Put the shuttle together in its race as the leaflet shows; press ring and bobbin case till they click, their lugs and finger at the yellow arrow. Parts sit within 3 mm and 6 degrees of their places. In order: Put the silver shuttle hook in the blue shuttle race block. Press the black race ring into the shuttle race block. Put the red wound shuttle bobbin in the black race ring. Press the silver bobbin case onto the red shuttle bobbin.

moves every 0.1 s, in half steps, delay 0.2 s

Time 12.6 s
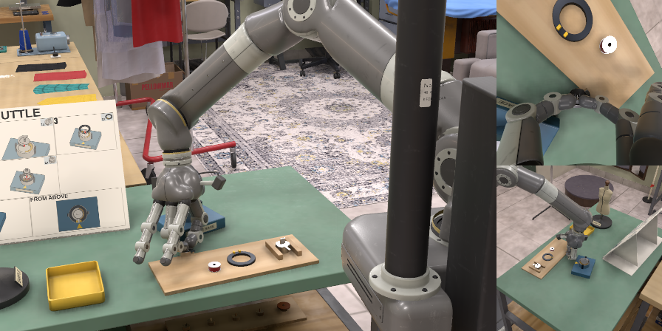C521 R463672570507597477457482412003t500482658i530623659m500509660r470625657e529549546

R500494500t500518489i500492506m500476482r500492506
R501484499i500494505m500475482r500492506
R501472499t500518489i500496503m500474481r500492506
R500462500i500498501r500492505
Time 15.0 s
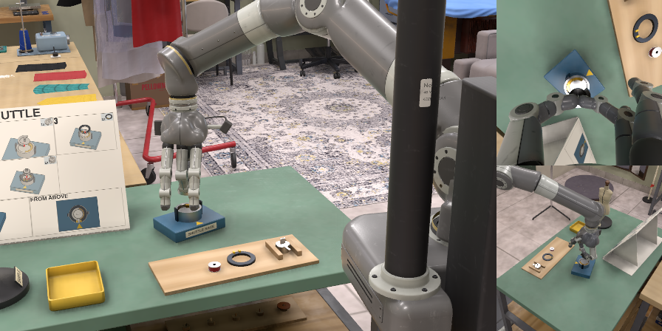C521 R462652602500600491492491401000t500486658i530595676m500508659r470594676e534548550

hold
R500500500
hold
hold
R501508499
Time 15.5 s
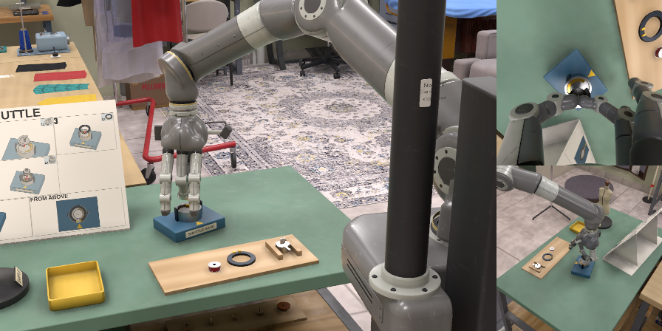C521 R462654603500600492492492401000t500486658i530595676m500508659r470594676e534549550

R501522496500498500500
R501528496500496500500
R500522497
R499518499500498500500
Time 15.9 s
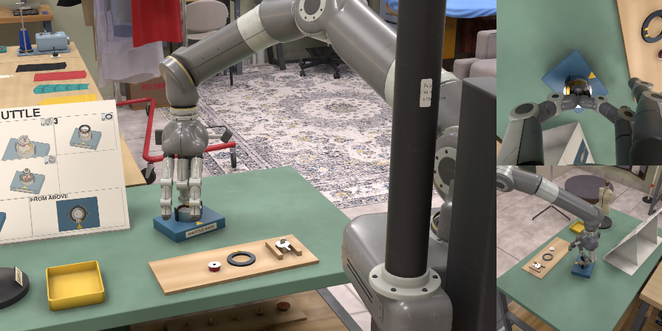C521 R462657602500600492493492401000t500486658i530595676m500508659r470594676e534550551

R500516500
R500512500
R500508500
R501506499
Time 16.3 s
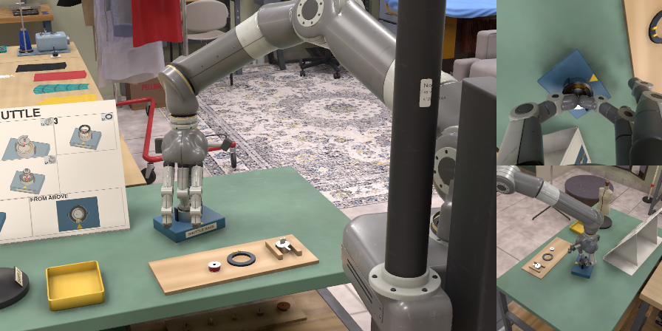C521 R462662602500600492495492400000t500486658i530595676m500508659r470594676e533552551

hold
hold
Rt500512492m500480487
Rt500504498m500493497
Rt500499500m500501500
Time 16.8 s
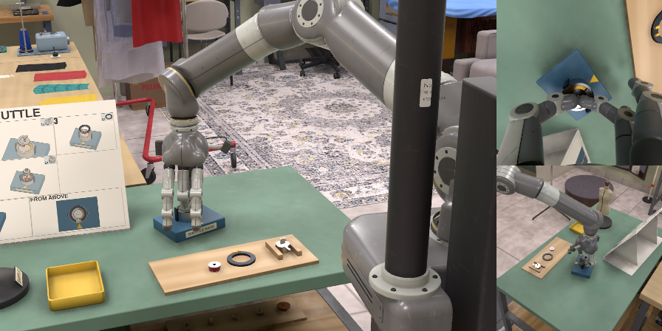C521 R462663602500600492495492400000t500486658i530595676m500508659r470594676e533553552

Rt500497500m500502500
Rt500496500m500503500
Rt500495500i500502499m500505500r500502499
Rt500494500i500515492m500507500r500515492
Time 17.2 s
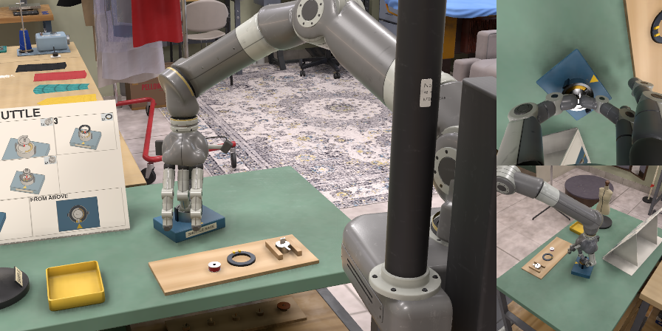C521 R462662602500600492495492400002t500485657i530595676m500510660r470594676e533553552

Rt500494501i500517491r500520489
Rt500494501i500516490r500517490
Rt500495502i500515489r500514490
R501498501i500513490r500512491
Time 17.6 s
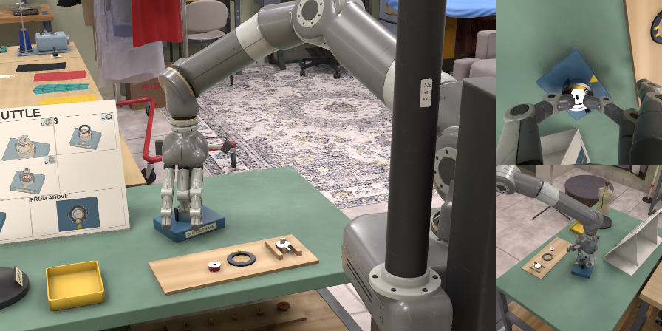C521 R462662602500600492495492400012t500481656i530609669m500516660r470609668e533553552

R501478501i500509493
R508456494500502500500t500491502i500505496m500506500r500506495
R533440467503504500500t500486500m500514500
R555442439504506499500t500484505m500522508
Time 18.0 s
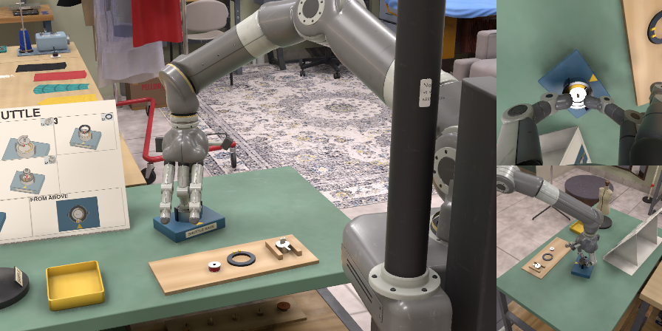C521 R463659602500600493494493400017t500477658i530622659m500517660r470623658e534552551

R567468419507506499500t500484511i500501499m500519512
R567502408506506497500m500513511
R564524405503508497500
R561530405503506500500
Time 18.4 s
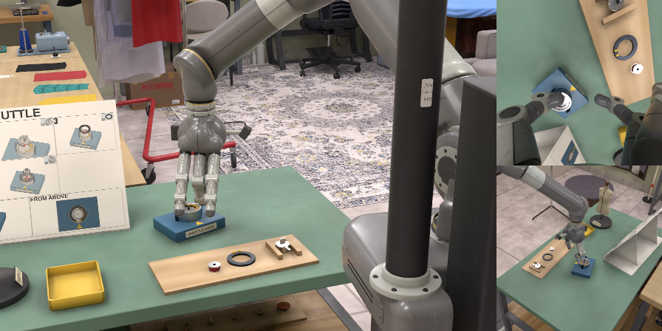C521 R475651587500600497490497401056t500460665i530624657m500539669r470624657e543533543

R559532407503504500500t500497502e517456455
R554534415501504499500t500499500e507466459
R537538441500504500500t500500499
R521540467
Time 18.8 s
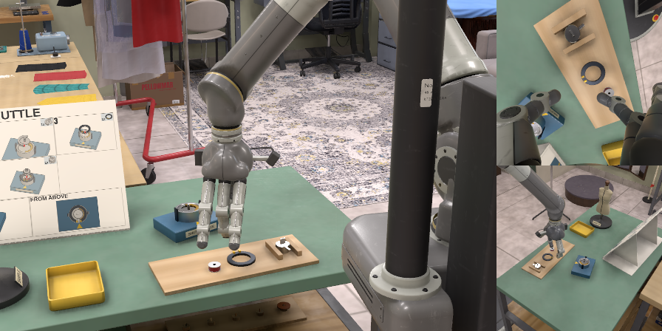C521 R488657567500600501485501401065t500454671i530624657m500542672r470624657e549520532

R510530487499500499500
R501518496
hold
hold
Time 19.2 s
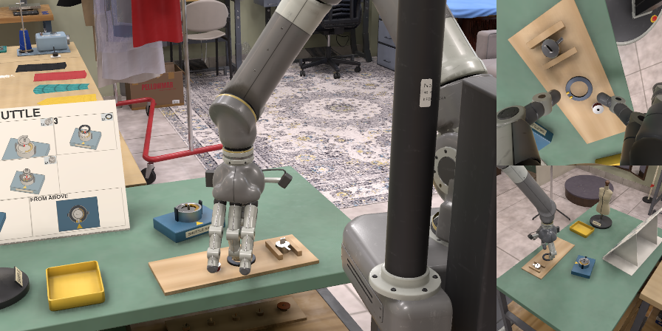C521 R492665560500600501484501401064t500455670i530625657m500542672r470624657e548519530

R501500501
R501508501
R501518501
R500520500
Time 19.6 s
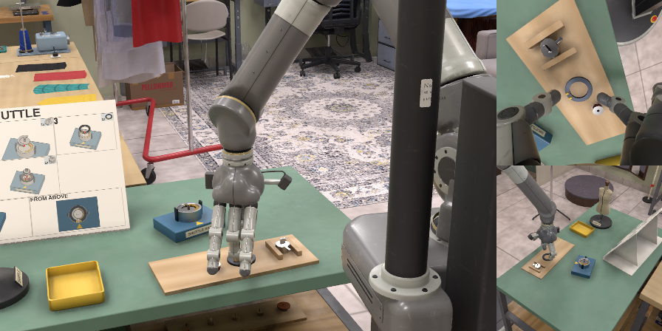C521 R492666560500600501484501401064t500455670i530625657m500542672r470624657e547520531

R500516500
R500512500
R501508499t500502498m500496494
R501508501t500506492m500495492
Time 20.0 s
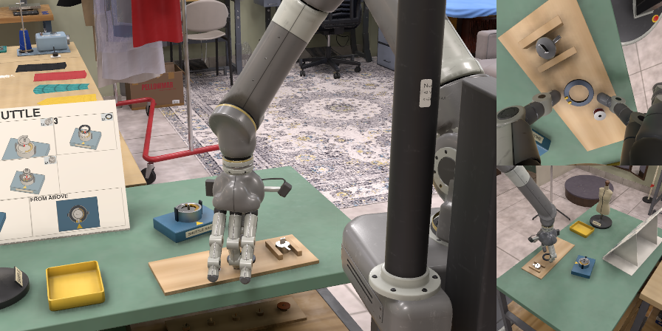C521 R492670560500600501484501401064t500455670i530625657m500542672r470624657e546522532

R501512501
R500512497m500496493
R500508497t500502497m500496495
R500508500t500501498m500496497
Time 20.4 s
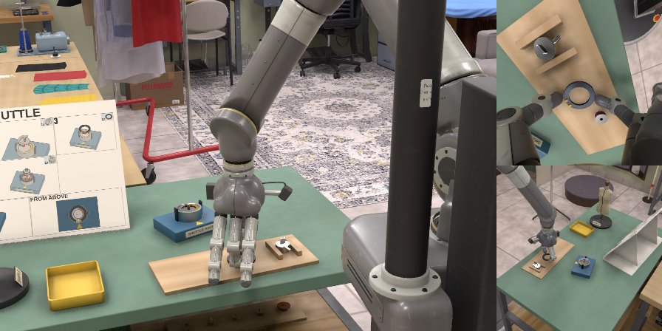C521 R492671560500600501484501401053t500460663i530625657m500537664r470624657e545523533

R500508500t500501498m500496499
Rt500502498m500501500
Rt500501501m500499500
Rt500502503i500497503m500495499r500497503
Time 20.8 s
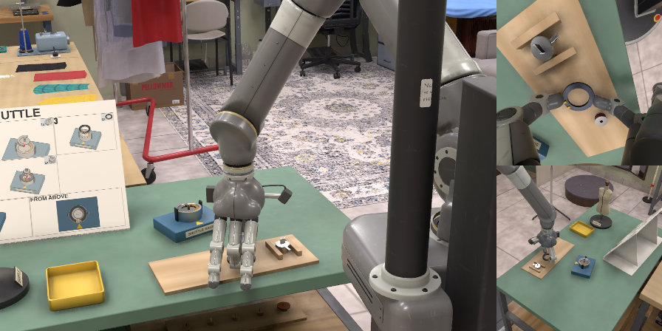C521 R492673560500600501484501401047t500462659i530625657m500533660r470624657e544524534

Ri500495504r500495504
R500494500i500494505r500494505
R500484500i500494505r500494505
R500470500t500504498i500495504m500494498r500495504
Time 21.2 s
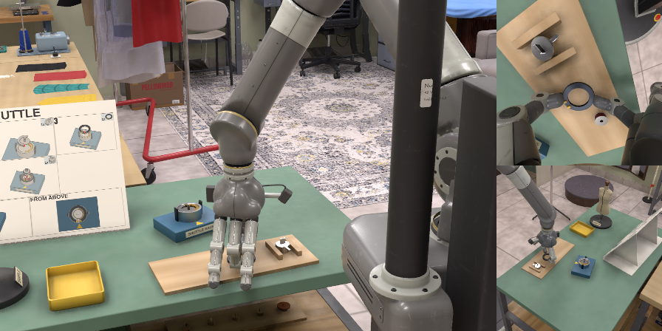C521 R492672560500600501484501401047t500462660i530621660m500533660r470621660e544524534

R500462500t500505496i500496503m500494498r500496503
R503470500t500506496i500496503m500493498r500496503
R501484501i500496503m500492498r500496503
R500494500i500495503m500491497r500495503
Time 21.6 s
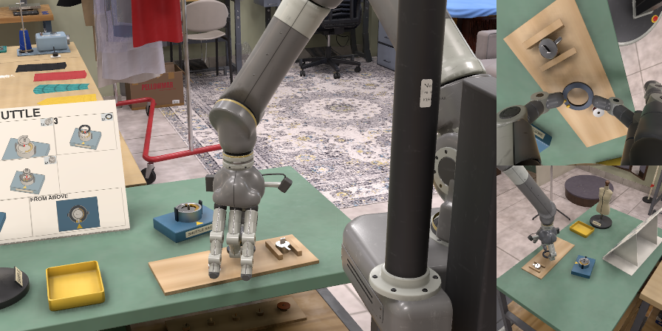C521 R492666560500600501484501401047t500462661i530615664m500532660r470615664e547520531

Rt500507497i500495503m500490496r500495503
Ri500495503m500489496r500496503
Rt500508497i500496502m500488496r500496502
R499498501500502500500i500496503m500487495r500496503
R494494506500514500500t500509497i500496502r500496502
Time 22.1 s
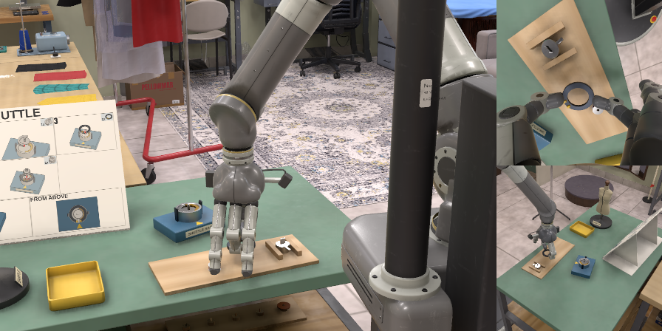C521 R492665560500600501484501401047t500462660i530609668m500532661r470609668e548519530

R489486511500526500500t500509496i500496502m500486494r500496502
R482478521500542500500t500510496i500496502m500485494r500496502
R477474528499558501500i500497502m500484494r500496502
R475474531499562501500t500511495i500496502m500483493r500496502
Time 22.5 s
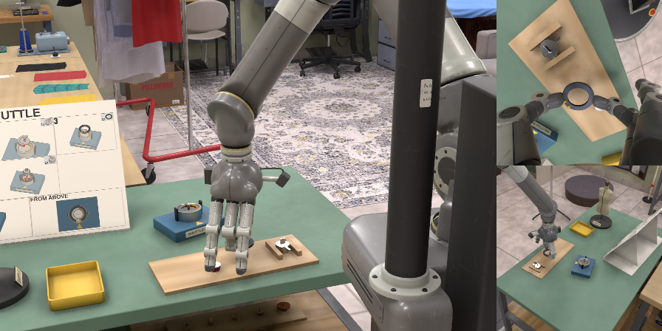C521 R491663561500600501474501403047t500462660i530604671m500532661r470604671e547519530

R476476530500562500500i500496502r500496502
R476476530500562500500t500512495i500496502m500482492r500496502
R477478531499562499500i500496502r500496502
R479480533499562499500
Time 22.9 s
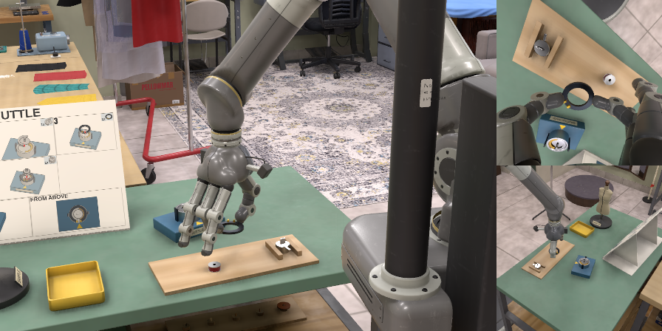C521 R485657568500600500433500426047t500462660i530600673m500532661r470600673e544519528

R476482533500562500500
R476482533500562500500i500498501r500498501
R477482531500562500500
R479484533500562500500
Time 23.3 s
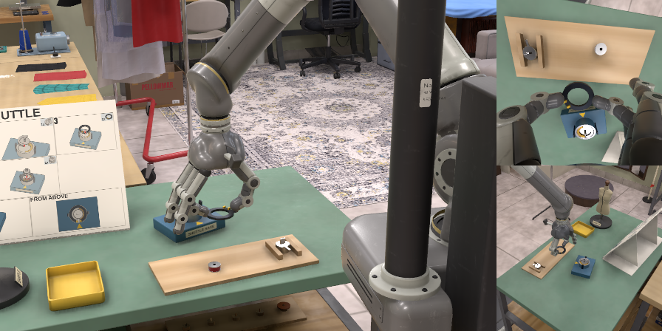C521 R480653575500600499406500466047t500462660i530596675m500532661r470597675e540521528

R479486533500560500500
R479488533500562500500
R479492533500562500500
R479494533500562500500e467522499
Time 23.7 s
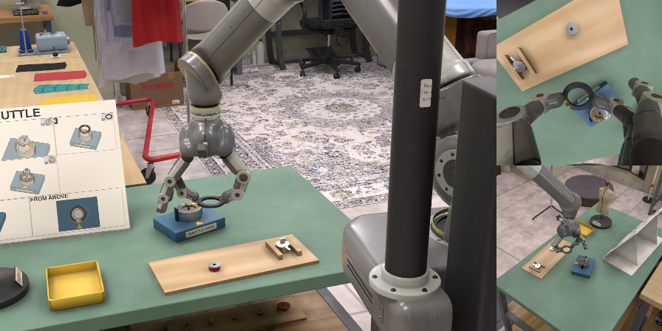C521 R475649582500600499401500515047t500462660i530595676m500532661r470595676e535524528

R479494533501562499500
R477496531501562499500
R479500533500562500500
R480504534500560500500
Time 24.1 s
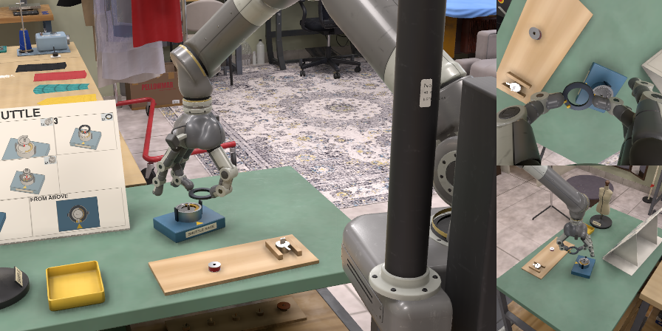C521 R470648590500600499420501560047t500462660i530595676m500532661r470595676e528529528

R479506533500560500500
R479510533500562497500
R482516530500558497500
R486530523500544500500
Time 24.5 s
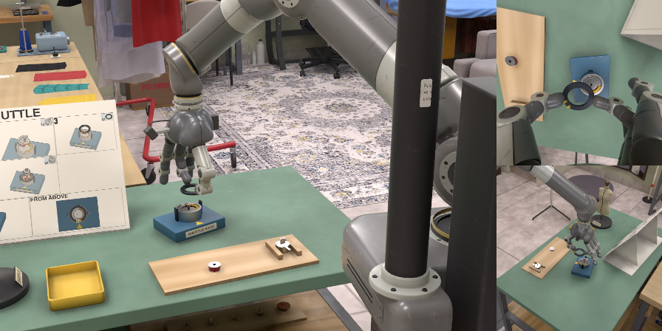C521 R466648597500600498457502590047t500462660i530595676m500532661r470595676e522537530

R490536516501530501500
R496530510501514501500
R499518501501504501500
R501508499
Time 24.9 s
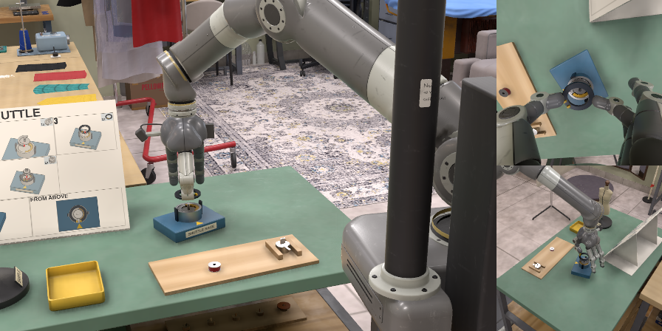C521 R462654602501600498492503600047t500462660i530595676m500532661r470595676e517546532

hold
hold
R501506501
R501512501499500499500
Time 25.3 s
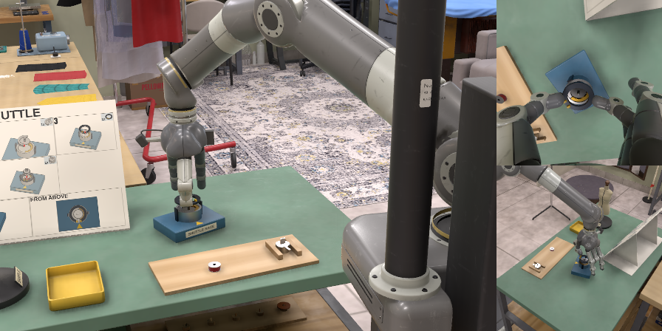C521 R462657603500600498494502600047t500462660i530595676m500532661r470595676e516546533

R500514500
R500512500
R501512499
R503514500
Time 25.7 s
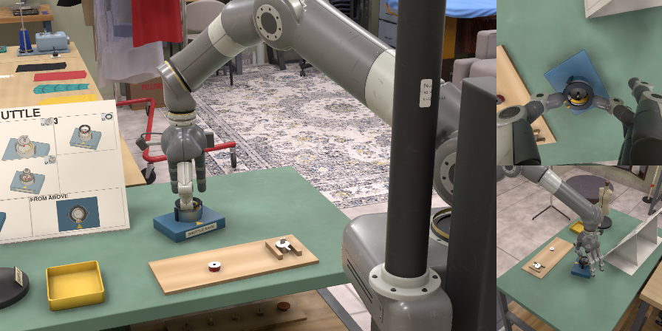C521 R462659603501600497494503600047t500462660i530595676m500532661r470595676e516548534

R500516500
R500520500
R500526500
R500528500
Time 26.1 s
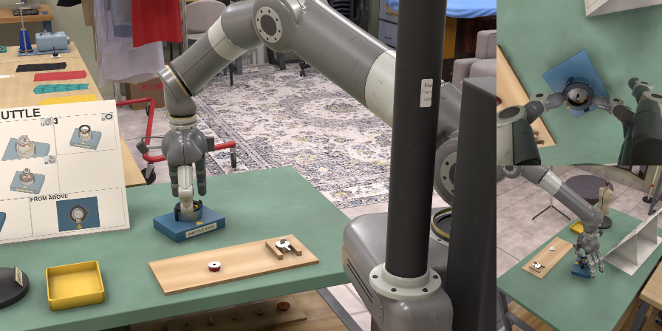C521 R462661603501600498494502600047t500462660i530595676m500532660r470595676e516549534

hold
hold
R500512497501500499500
R500502497
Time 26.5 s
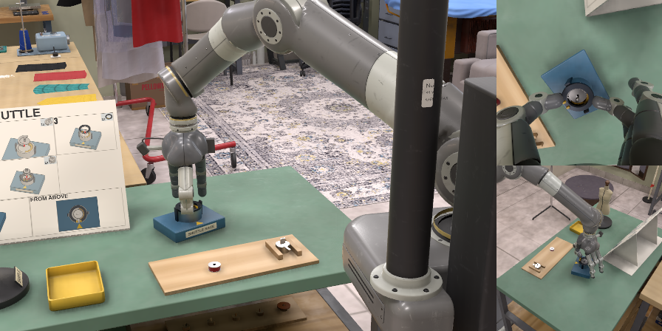C521 R462662603500600498494502600048t500461658i530595676m500532659r470595676e516550534

R500496500
R500492500
hold
hold
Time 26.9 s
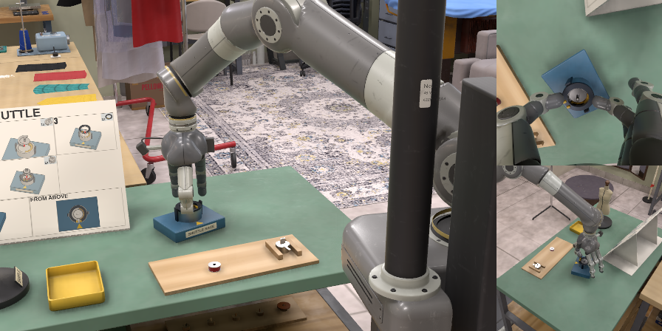C521 R462661603501600498494502600047t500462659i530595676m500532660r470595676e516549534

Rt500509497m500486495
Rt500503499m500495498
Rt500499501m500501500
Rt500498503m500503500
Rt500496506m500504502
Rt500494508i500510495m500508509r500510495
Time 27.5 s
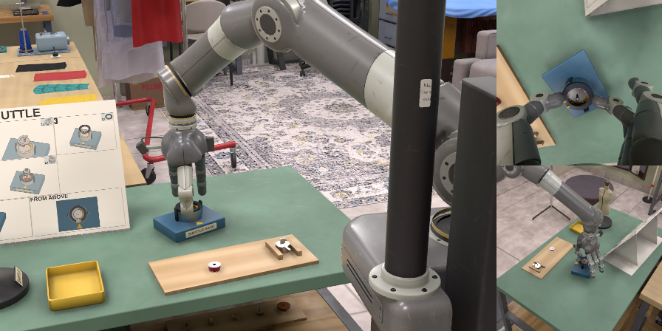C521 R462661603501600498494502600047t500462660i530595676m500532661r470595676e516549534

Rt500498503i500519489r500519489
Ri500520488r500520488
Rt500500499i500518488r500518488
Rt500501499i500511492r500511492
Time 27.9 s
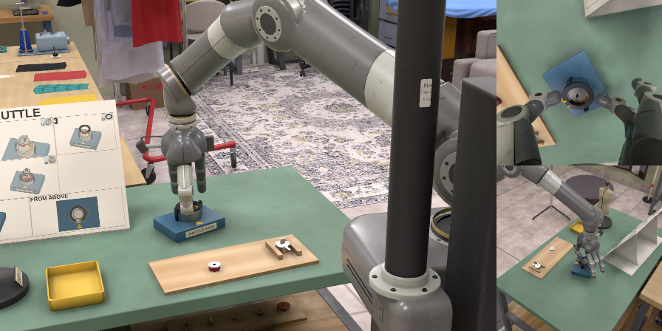C521 R462660603501600498494502600060t500457667i530604672m500540668r470604672e516548533

R501496499t500503498i500509493m500496494r500509493
R501476499t500514491m500488491
R504456490500502500500t500512491m500489492
R517454452500504500500m500490496
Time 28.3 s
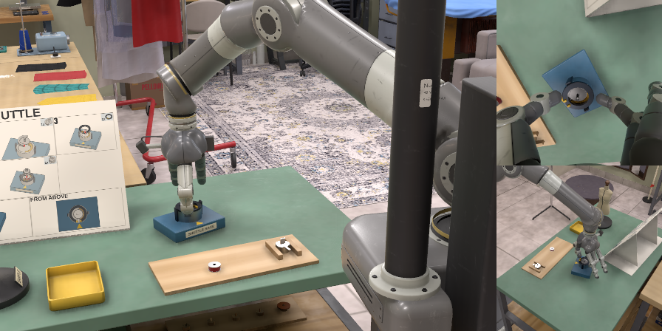C521 R462660603501600498494502600058t500458667i530622660m500539668r470622660e516548533

R530462411501506501500m500493499
R535476391503506500500t500501499
R538490388503506500500t500502501
R540504390501506499500t500503501
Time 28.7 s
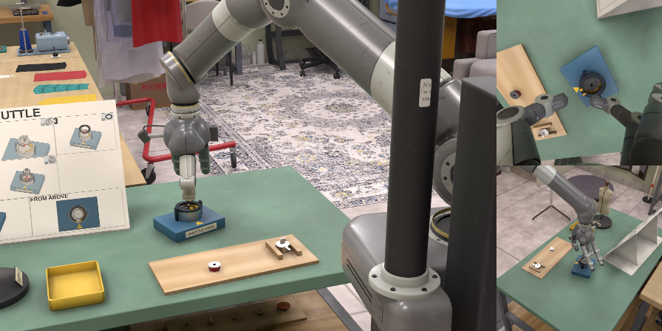C521 R466651593500600499497501600034t500470657i530625657m500527660r470625657e520535525

R538512388499506499500t500504501m500499499
R534524393499506499500t500505499i500498501m500496498r500498501
R531536404499504499500t500502500i500499500m500499500r500499500
R523544432499502499500t500501499i500499500m500497499r500499500
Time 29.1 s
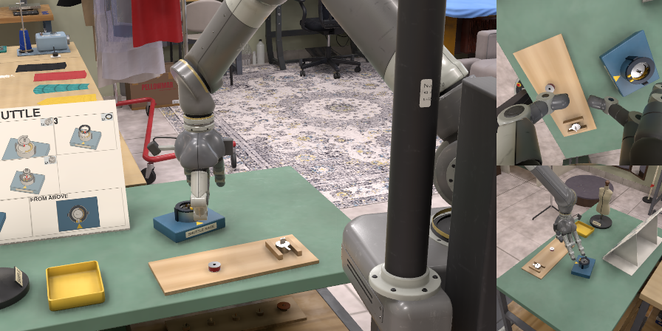C521 R474651567499600501502499600029t500472658i530625657m500524660r470625657e526520510

R513544462497502500500t500500501i500502498m500501501r500502499
R506534483i500502499
R501520496m500502501
hold
